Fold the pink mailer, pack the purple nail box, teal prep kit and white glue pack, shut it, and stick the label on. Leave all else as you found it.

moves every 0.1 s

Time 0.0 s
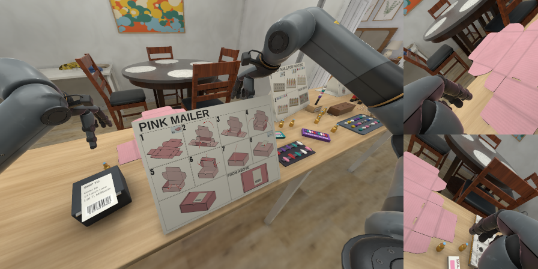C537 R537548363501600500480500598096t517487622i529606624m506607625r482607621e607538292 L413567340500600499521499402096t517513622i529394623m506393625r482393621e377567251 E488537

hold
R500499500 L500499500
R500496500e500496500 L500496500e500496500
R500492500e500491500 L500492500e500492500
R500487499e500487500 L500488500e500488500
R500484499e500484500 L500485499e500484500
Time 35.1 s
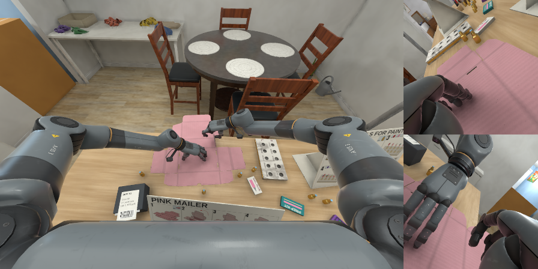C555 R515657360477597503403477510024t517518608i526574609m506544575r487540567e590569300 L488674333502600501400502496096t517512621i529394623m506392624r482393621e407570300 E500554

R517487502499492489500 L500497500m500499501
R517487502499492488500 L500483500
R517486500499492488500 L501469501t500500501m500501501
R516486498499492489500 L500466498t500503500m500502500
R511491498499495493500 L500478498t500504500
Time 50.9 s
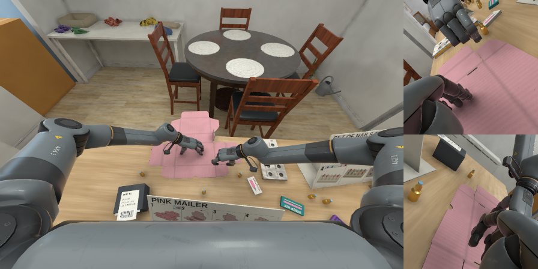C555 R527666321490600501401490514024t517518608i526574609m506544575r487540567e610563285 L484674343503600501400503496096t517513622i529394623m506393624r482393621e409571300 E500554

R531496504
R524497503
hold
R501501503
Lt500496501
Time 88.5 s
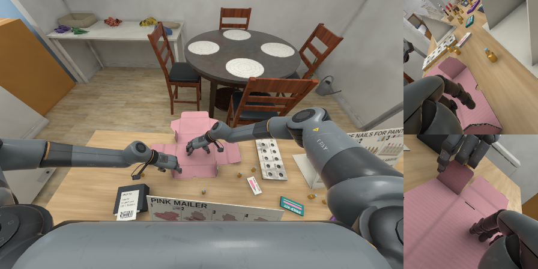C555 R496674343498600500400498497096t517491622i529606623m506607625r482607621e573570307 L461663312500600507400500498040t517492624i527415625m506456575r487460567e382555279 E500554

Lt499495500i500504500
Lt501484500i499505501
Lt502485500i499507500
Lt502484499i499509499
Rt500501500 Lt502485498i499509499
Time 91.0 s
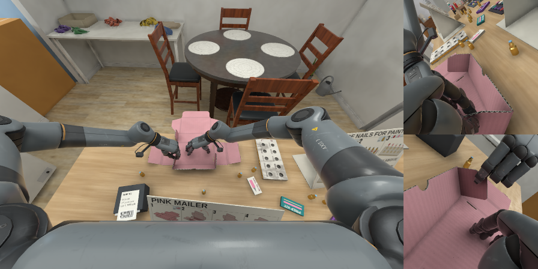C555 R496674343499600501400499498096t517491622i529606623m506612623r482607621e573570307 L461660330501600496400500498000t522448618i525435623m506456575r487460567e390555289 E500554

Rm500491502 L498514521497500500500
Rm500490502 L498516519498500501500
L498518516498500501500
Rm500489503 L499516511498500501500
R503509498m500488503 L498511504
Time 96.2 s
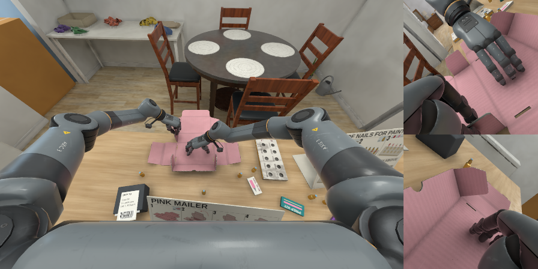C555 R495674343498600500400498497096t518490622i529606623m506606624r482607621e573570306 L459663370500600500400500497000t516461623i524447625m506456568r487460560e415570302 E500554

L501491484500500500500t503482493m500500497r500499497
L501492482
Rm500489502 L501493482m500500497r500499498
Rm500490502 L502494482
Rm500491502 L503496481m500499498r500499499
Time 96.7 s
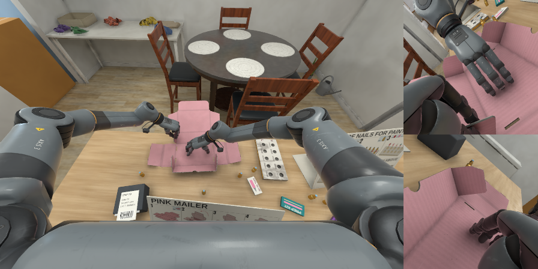C555 R495673342498600500400498496096t517490622i529606623m506604625r482607621e574570306 L459660361500600501400500497000t515461623i524447625m506456565r487458557e405563300 E500554

Rm500492502 L503499480
L502502480
Rm500493502 L502504480
L503507481
Rm500494502 L503510482499501500500
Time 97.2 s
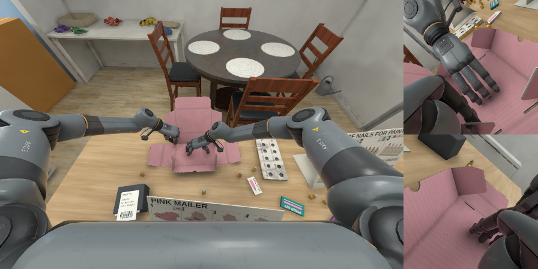C555 R495673342498600500400498496096t517491622i529606623m506605625r482607621e573570306 L460662352500600501400500497000t515461623i524447625m506455564r486458557e399561296 E500554

L502513483
Rm500495502 L502515484t506482493i498519490
L502515489
Rm500495502 L501515495
Rm500496502 L501515498
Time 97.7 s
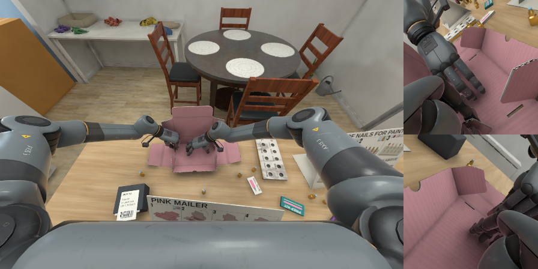C555 R495673343498600500400498496096t517491622i529606623m506605625r482607621e573570307 L460668347500600501400500497000t516461623i524448625m506455563r486458557e398564295 E500554

L501516500
Rm500496502 L500514502
Lt502481493
Rm500496501
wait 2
R502487500t502500500
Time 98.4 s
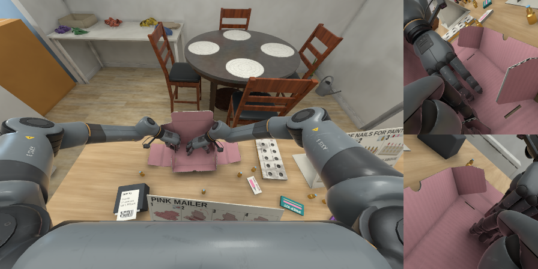C554 R495673343498600501400498497096t517492622i529606623m506606625r482607621e573570307 L460669347500600502400500497000t516462623i524448624m506454561r486458557e398565295 E500554

R504465497499500498500m500497501
R509453496499500503500t500497500m500501500
R517456490499500509500t499496500m500504499
R526461486499500515500t498496500
R533468484498500518500m500502499e556503464
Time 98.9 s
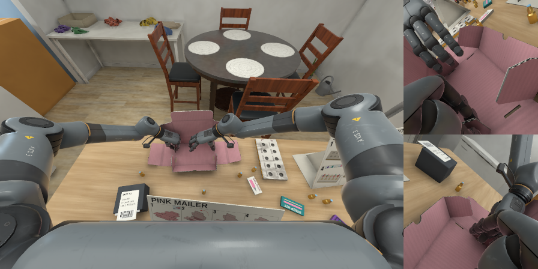C555 R502652337487599500401487497096t518488622i529606623m506606625r482607621e592557302 L460669347500600501400500497000t516462623i524448624m506454561r486458557e399565295 E500554

R533487483495501518500
R530506482492501518500
R527518481490501517500
R526520483491501516500
R516513491494501510500
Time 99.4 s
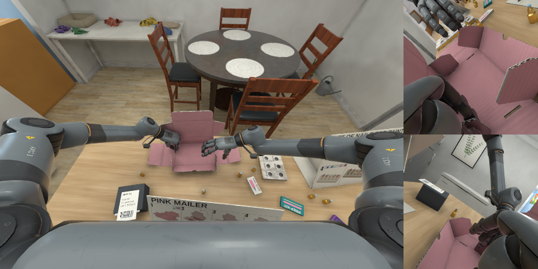C555 R517653326456589489410456502096t517487622i529606623m506607625r482607621e607569285 L460669347500600501400500497000t516462623i524448624m506454561r486458557e399565295 E500554

R506506498
hold
hold
hold
hold
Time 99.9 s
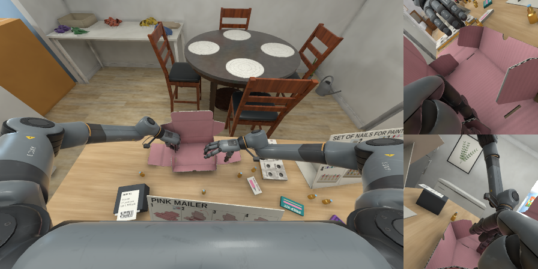C555 R518654325454588487411454504096t517487622i529606623m506607625r482607621e608571283 L460669347500600501400500497000t516462623i524448624m506454561r486458557e399565295 E500554

R500501503
R501502504
hold
R500502503
hold
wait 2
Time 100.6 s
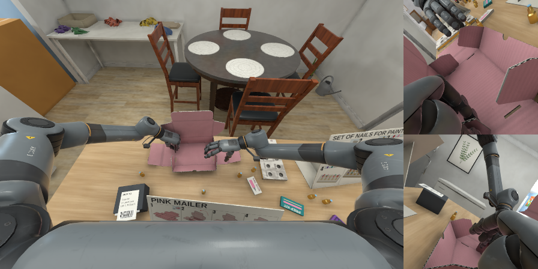C555 R519655325454588487411454504096t517487622i529606623m506607625r482607621e607571283 L460669347500600501400500497000t516462623i524448624m506454561r486458557e398565295 E500554

Rt514509503i501505498m500503500
Rt544534499i502515493m500514497r499506498
Rt559564483i503528482m500530490r498516493
Rt542584462i503527480m500536482r498524488
Rt498584454i503521481m500526484r497525484
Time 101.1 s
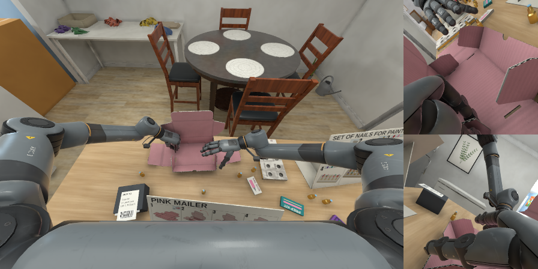C555 R519655325454588487411454504070t580548606i532632608m506637615r480623614e607571283 L460669347500600501400500497000t516462623i524448624m506454561r486458557e398565295 E500554

Rm500514489
Rm500507493r499510491
Rt489507497r499507493
R499503502t495503499
R499513503m500501499
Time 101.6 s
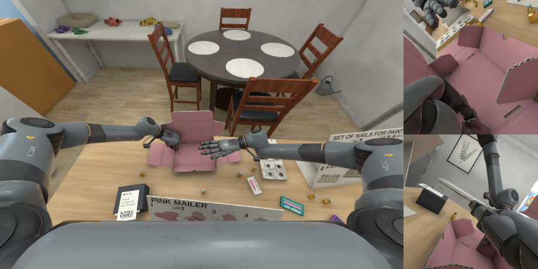C555 R519655325454588487411454504027t559603574i533640600m506652602r478643598e607571283 L460669347500600501400500497000t516462623i524448624m506454561r486458557e398565295 E500554

R499525504
R498531504t501500500
R498532504
R498527504t499500500
R497520505500500500500t497501500
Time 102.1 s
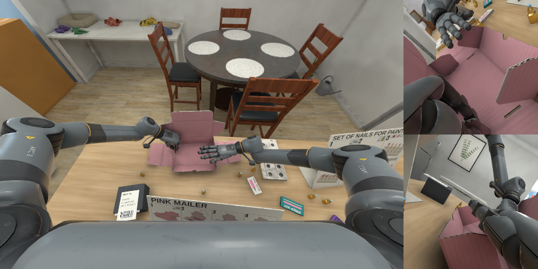C555 R518669326453588487412453504028t560602574i533640600m506653601r478644598e601581284 L460669347500600501400500497000t516462623i524448624m506454561r486458557e398565295 E500554

R498513511
R498508519t499501500
R498506524
R499508524
R499510522t500500501
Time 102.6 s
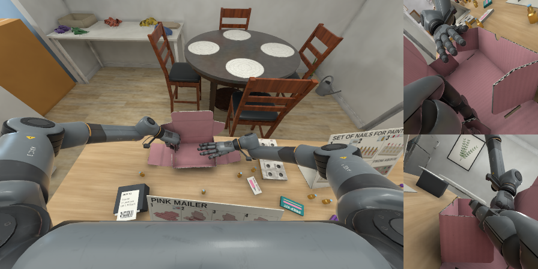C555 R517673335453587487412453504027t560603574i533640600m506653601r478644598e592585289 L460669347500600501400500497000t516462623i524448624m506454561r486458557e399565295 E500554

R499510519t498500500
R499511516t499500500
R499513514t499500500
R499515512t499500500
R499517508t499500501
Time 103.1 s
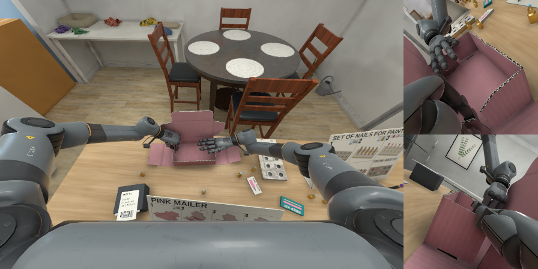C555 R517677343453587487412453504026t556604574i533640600m506653601r478644598e582590292 L460669347500600501400500497000t516462623i524448624m506454561r486458557e399565295 E500554

R500517504t500500501
R500517501t501500501r500500499
Rt503499500
Rt504498500
Rt502499500r500499501
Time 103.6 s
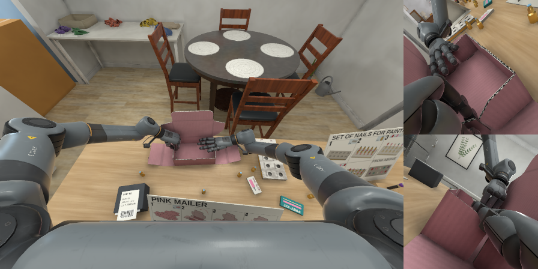C554 R517678346452587488412452503026t555604574i533640600m506653601r478645596e577592293 L460669348500600502400500497000t516462623i524448624m506454561r486458557e399566296 E500554

Rt504498501r500501500
Rt506498501 L500503504499500500500
Rt507497501r500499502
Rt506497501r500497503
R502516496t503498501r500497503
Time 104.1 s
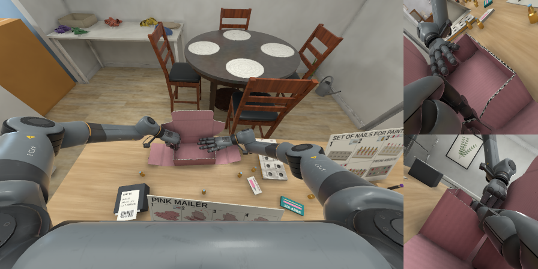C554 R517678346453587489412453503027t558603574i533640600m506653601r478645596e578592293 L460669348500600501400500497000t516462623i524448624m506454562r486458557e399565296 E500554

Rt505498500r500498502 L501502503
Rt505498500
L501503503500500500500
Rt504498500
Rt505498500
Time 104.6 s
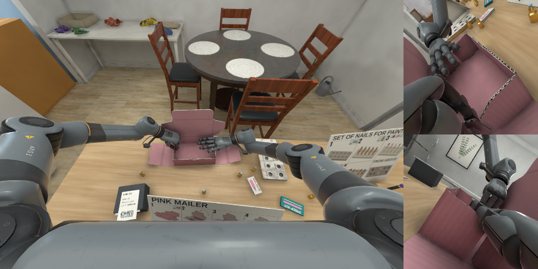C554 R517678346453587489412453503027t558603574i533640600m506653601r478645596e578592293 L460669348499600502400500497000t516462623i524448624m506454562r486458557e399565295 E500554

Rt504498501r500498502 L501502503
hold
hold
Rt504498501r500498502
Lt502488496i499511495
Rr500499502 Lt500498499i500502499m500500501
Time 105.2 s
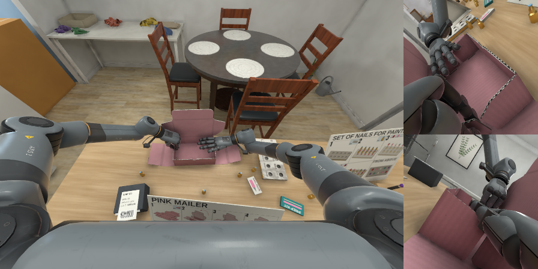C554 R517678346453587489412453503028t559603574i533640600m506653601r478643598e578592292 L460669348500600502400500497000t516462623i524448624m506455563r486458557e399565295 E500554

Rt504498500i500502497r500500501 Lt500501500i500499500m500500501
Rt503498500r500499502 Lt500501500i500499500m500500501
Rr500499502 L500502503t500502500i500499500m500500501
Rt504498500r500499501 Lt500502500i500498500m500500501
Rt507497500r500500501 Lt500508500i501492500m500501503r500501503
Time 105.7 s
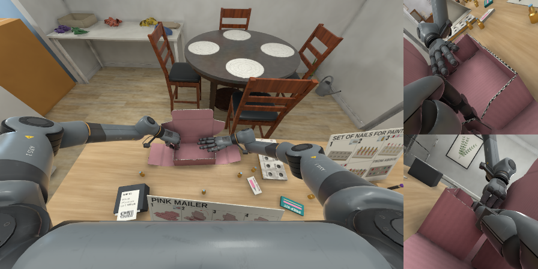C555 R517678346453587489412453503026t555604574i533640600m506653601r478644597e578592292 L460668348500600502400500497000t516465624i524445625m506454563r486458557e399565295 E500554

Rt508497500 Lt500512500i501487500m500501504r500501505
Rr500499500 Lt501510500i501488500m500501510r500501505
Rt508497500r500498502 Lm500501508r500501505
Rr500498502 Lm500500513r500501505
Rr500500499 Lm500499512
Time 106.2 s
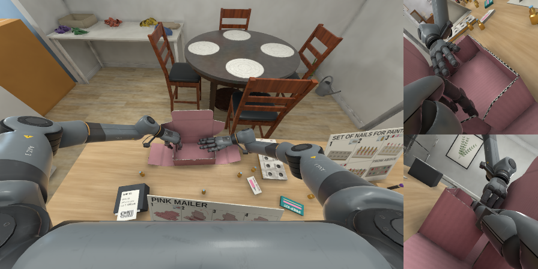C554 R517678347453587489412453503026t557603574i533640600m506653601r478641601e578592293 L460668348500600502400500497015t517476624i525432625m506457570r487460565e398564296 E500554

Rt507497501 L498501502498500500500i500499500m500498512
L496490499497501500500
Rt505498501r500503496 L494477496497501499500m500498506
Rt504498501r500503495 L491467497499500496500m500500498
Rr500503495 L485469497500499492500m500501495
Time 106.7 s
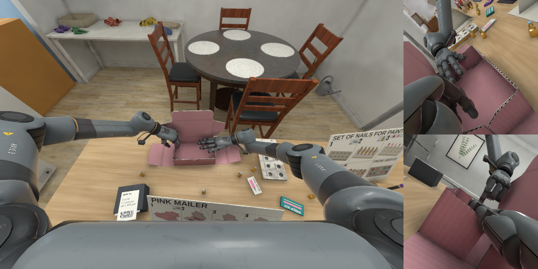C555 R517678346453587489412453503028t561602574i533640600m506653601r478641601e578592292 L458658346503600501400503498017t517477624i526431625m506455581r487460566e393557292 E500554

Rt504498500r500503494 L474480498500499488500m500501494
Rt503498500r500503494 L464491499500499485500
Rt503499500r500503494 L458499499500500483500
Rr500501496 L456503498500500483500
Rt503499501r500501497 L456504498500500484500
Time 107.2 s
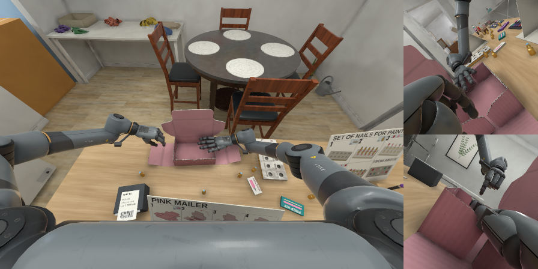C555 R517678346453587488412453503027t559603574i533640600m506653601r478646593e578592292 L440652343529596501404529497017t517477624i526431625m506456575r487460566e384561279 E500554

L463504499500500487500
Rt502498501r500501500 L480504501500500492500
Rt503498501r500500502
Rt502499501
Rr500498503
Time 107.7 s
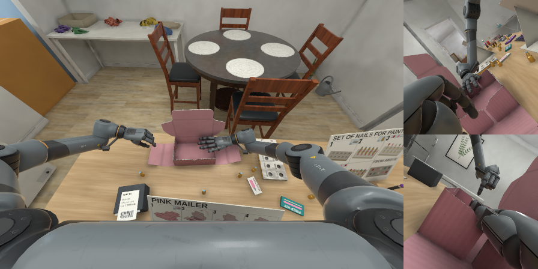C555 R517678346453587488412453503027t559603574i533640600m506653601r478647592e578592292 L431652342541591502409541497017t517477624i526431625m506456575r487460566e384566277 E500554

Rr500498503
Rt502499501r500498503
Rt502499501r500498503 L500503503
Rr500498503 L500503503
Rr500498503
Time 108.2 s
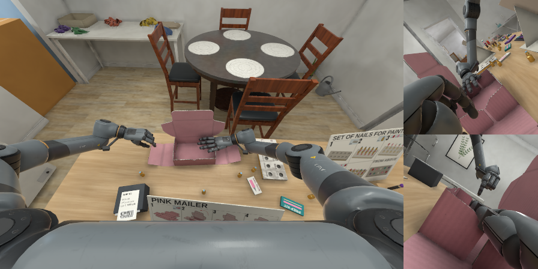C555 R517678346453587488412453503027t558603574i533640600m506653601r478645595e578592292 L431652342541591502409541497017t517477624i526431625m506456575r487460566e384566277 E500554

Rr500498503
Rr500498503
Rr500498504 L499502502t500502500i500498500
Rr500497504 L491509503500500497500t500508500i501492500
Rt503499500r500498503 L481518503500500494500t500513500i501487500
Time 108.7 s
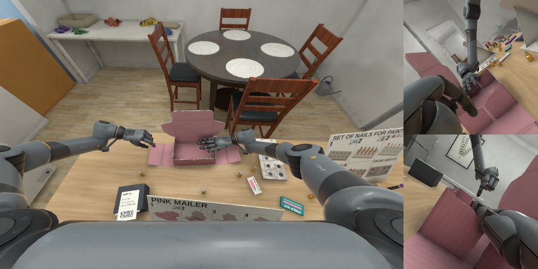C555 R517678346453587489412453503027t557603574i533640600m506653601r478643599e578592292 L428655342544590502410544497024t517481624i526426625m506456575r487460566e384567278 E500554

Rr500498503 L485527503500501494500t500513500i501488500
L495532503t500508500
Rt503498500r500499500 L502531503
Rr500501499 L504526503
Rt503498500r500501498 L507517503
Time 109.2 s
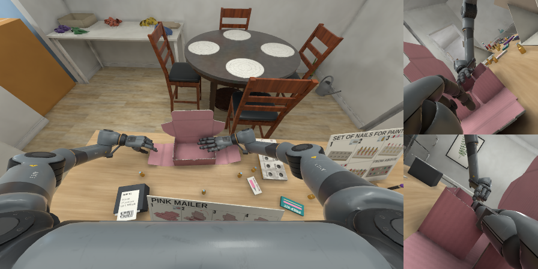C555 R517678346453587489412453503026t556604574i533640600m506653601r478644598e578592292 L427669342548588501412548498039t517492624i527416625m506456575r487460566e394582281 E500554

Rt503499500 L511509503
Rt504498500r501496504 L517504503
Rr500501498 L524502503
Rt505498501r500503496 L528500503
Rt507498501r500504494 L530499503e497492503
